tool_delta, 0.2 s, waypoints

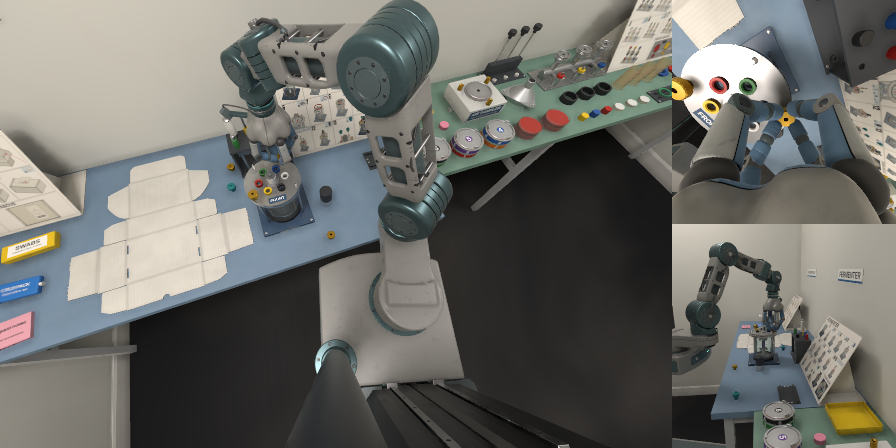R -160 560 454, 0 100 0, 81 -1 59, 17, tips 0 -14 153, 18 0 157, 0 22 159, -18 0 156. Base. Camera 757, 0 92 40, 100 0 0

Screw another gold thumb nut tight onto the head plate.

R499502501500500490483t500526483i452501456m500447453r546501457 B500500500
